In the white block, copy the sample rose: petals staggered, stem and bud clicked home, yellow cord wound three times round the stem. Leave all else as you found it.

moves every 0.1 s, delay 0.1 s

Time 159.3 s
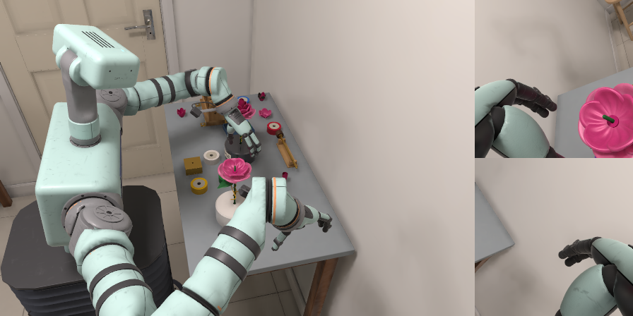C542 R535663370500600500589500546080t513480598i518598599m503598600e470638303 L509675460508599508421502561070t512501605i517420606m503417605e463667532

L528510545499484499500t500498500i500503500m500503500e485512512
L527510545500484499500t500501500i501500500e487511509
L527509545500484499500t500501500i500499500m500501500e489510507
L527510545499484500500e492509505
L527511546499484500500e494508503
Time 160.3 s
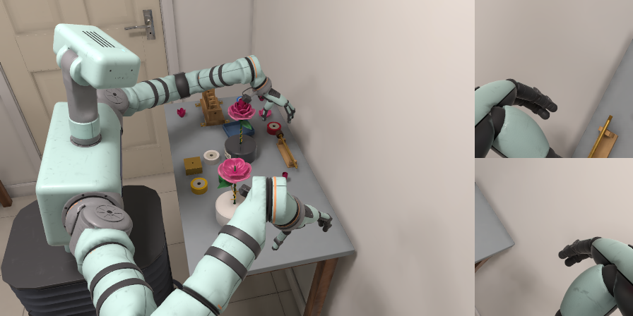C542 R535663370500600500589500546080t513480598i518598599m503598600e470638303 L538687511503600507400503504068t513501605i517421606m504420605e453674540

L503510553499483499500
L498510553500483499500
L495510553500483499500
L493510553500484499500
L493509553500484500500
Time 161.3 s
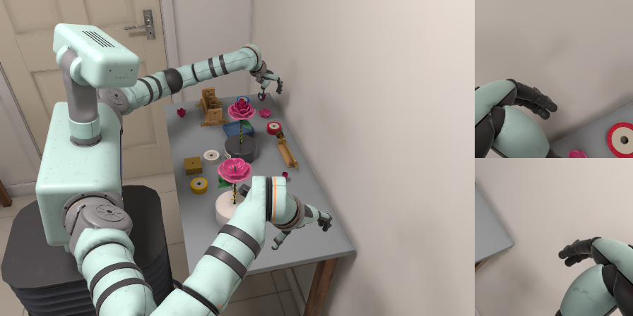C542 R535663370500600500589500546080t513480598i518598599m503598600e470638303 L536699569501600502417502444068t513501605i517421606m504420605e445674546

L495522536500482500500
L497529524500481500500
L498533513500482500500
L498530505500485500500
L499524500500489499500
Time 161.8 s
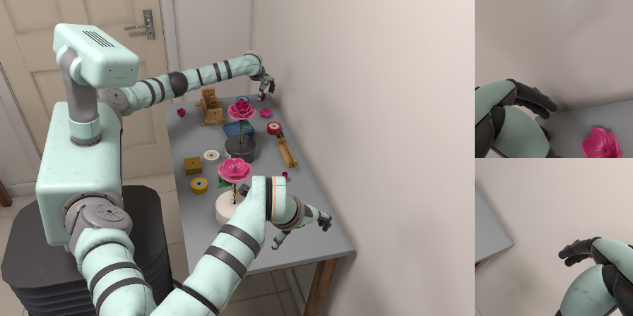C542 R535663370500600500589500546080t513480598i518598599m503598600e470638303 L534715584499600500440500420068t513501605i517421606m504420605e449677541

L499516498501493499500
L499509498500495500500
L499504499
L499500499
hold
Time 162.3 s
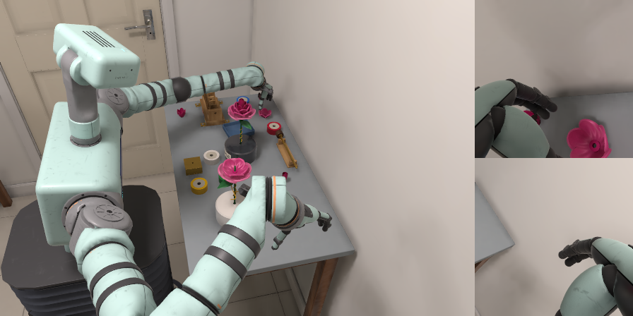C542 R535663370500600500589500546080t513480598i518598599m503598600e470638303 L534722584500600500449500414068t513501605i517421606m504420605e451679540

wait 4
L498498498
hold
hold
hold
L500514499501498500500
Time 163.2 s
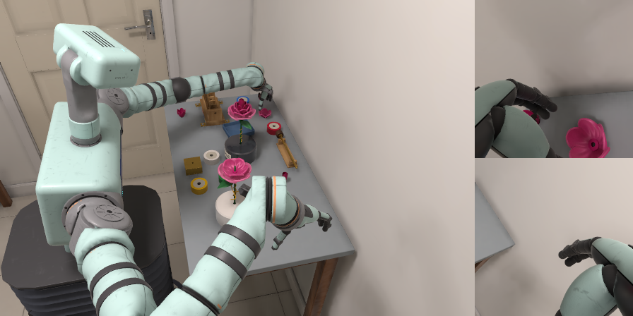C542 R535663370500600500589500546080t513480598i518598599m503598600e470638303 L534722584500600500449500414068t513501605i517421606m504420605e451679540

L501529499501496500500
L501528499
L500519499
L498509499
hold
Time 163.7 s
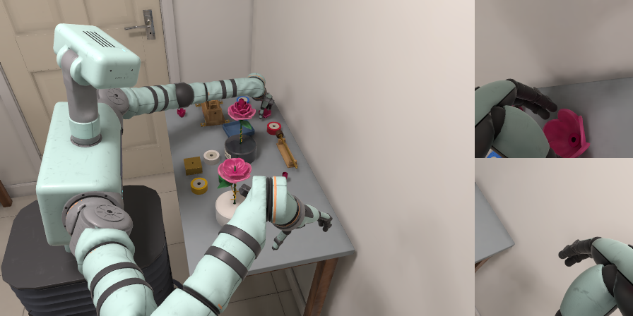C542 R535663370500600500589500546080t513480598i518598599m503598600e470638303 L535734584499600500452500412068t513501605i517421606m504420605e453683536

hold
Lt500498500i500502500m500503500
Lt500492500i500507500m500509500
Lt500489500i500511500m500512500
Lt500489500i500511500m500511500
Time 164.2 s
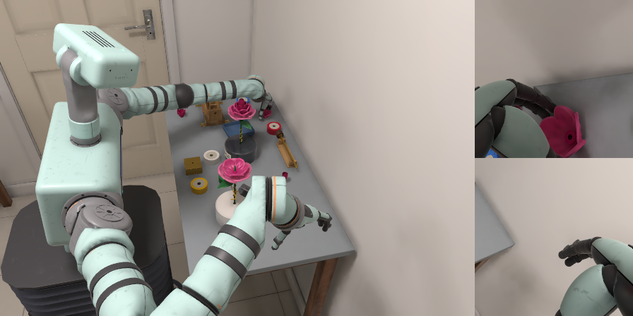C542 R535663370500600500589500546080t513480598i518598599m503598600e470638303 L535734583500600501452500412059t513497605i517425606m504426605e453683536

Lt500497500i500504500m500505500
Lt500501500i501500500m500499500
Lt500498500i500502500m500499500
hold
Lm500501500
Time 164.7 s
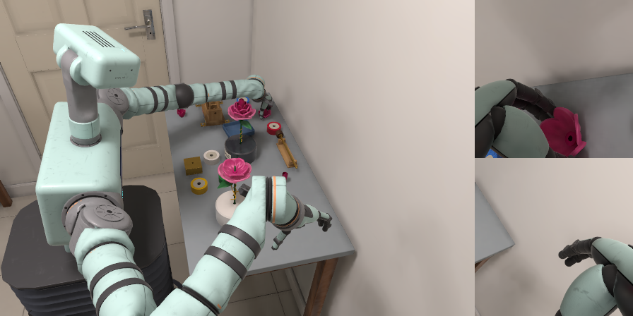C542 R535663370500600500589500546080t513480598i518598599m503598600e470638303 L535734583500600501452500412048t513492605i518431606m504432605e453683536

Lt500497500i500503500m500502500
hold
Lt500497500
Lt500496500i500503500m500501500
L499496499
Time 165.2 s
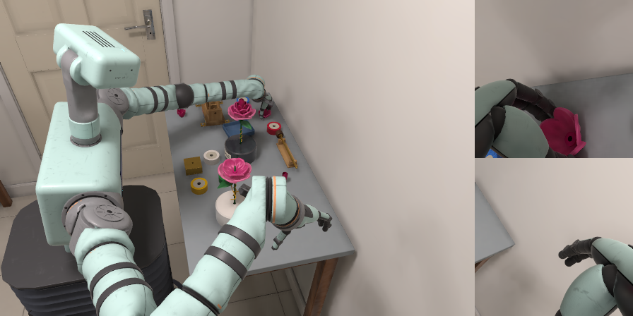C542 R535663370500600500589500546080t513480598i518598599m503598600e470638303 L535734583500600501452500412046t512491605i518431606m504433605e453683536

L499484499500502499500m500501500
L498470499500505499500i500504500m500502500
L498458500500508500500
L498449499499511501500
L498445495499512500500
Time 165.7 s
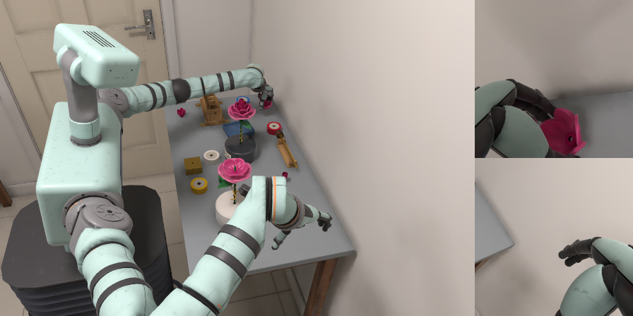C542 R535663370500600500589500546080t513480598i518598599m503598600e470638303 L535717583500600500442500419044t512490605i518432606m504434605e450678541

L499446490500513500500
L499451481500515500500t501495499i500503499
L498457471500517500500e494487508
L498466461499518500500
L498474454499518501500
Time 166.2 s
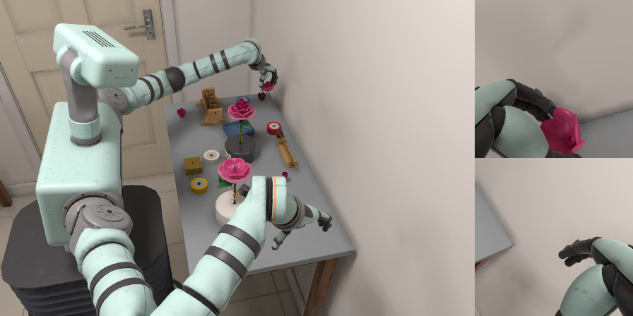C542 R535663370500600500589500546080t513480598i518598599m503598600e470638303 L534693571501600501421501439043t513489604i518433605m504435605e445672546

L498481450499518501500
L498486447499519500500
L498488446499519500500
L499488446499518501500t500498500i500504500m500502499
L499488446499518501500
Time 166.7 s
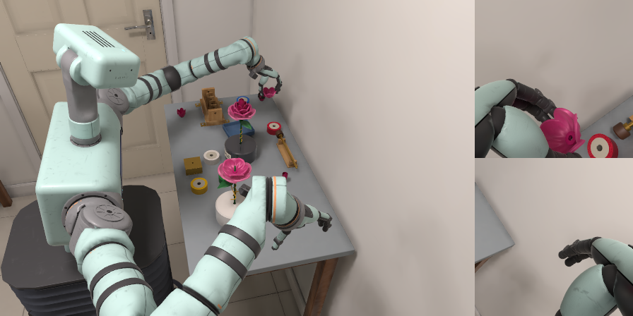C542 R535663370500600500589500546080t513480598i518598599m503598600e470638303 L533685542500600502405501470042t513488604i518433605m504435605e444672546

L498488446498519501500
L498488446498519500500t500496500m500501500
L499487446499518500500
L499487446499518501500
L498488446499518501500e521500485
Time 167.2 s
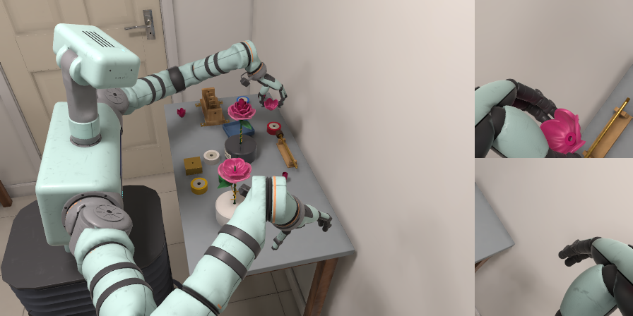C542 R535663370500600500589500546080t513480598i518598599m503598600e470638303 L533679513500600501400500504041t513488604i518434605m504436605e451670542

L498488446499518500500
L499488446499519500500
L498487446499519500500
L498487446499518500500
L498487447499518500500e525497473
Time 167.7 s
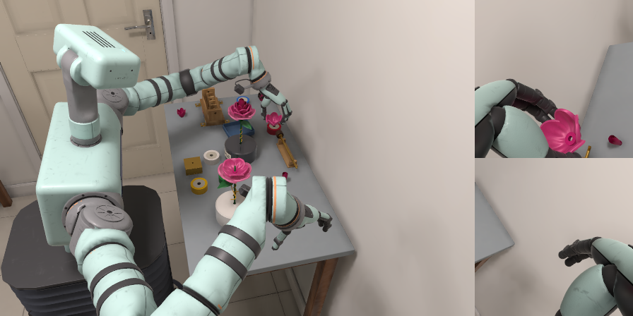C542 R535663370500600500589500546080t513480598i518598599m503598600e470638303 L532673483500600501408500538041t513488604i518434605m504436605e463668532

L498488447499518500500
L498488448500518500500
L498488449500518500500
L498489458499514500500
L497492469499511500500t499497500i500504500m500502500
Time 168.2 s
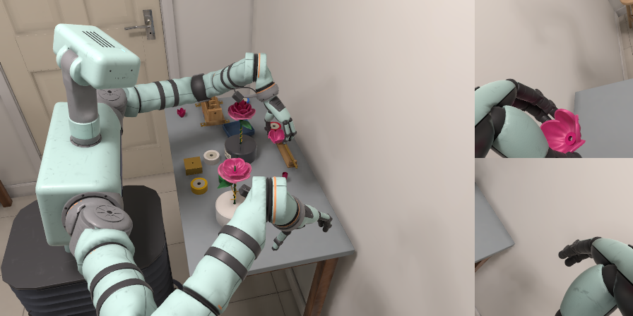C542 R535663369500600500589500546080t513480598i518598599m503598600e470638303 L532667456500600501424499566040t513488604i518434605m504436605e475664517

L497494480499508500500e508501483
L498496488499504499500
L499497495t500497500i500502500
Lt501498500m500501500
hold
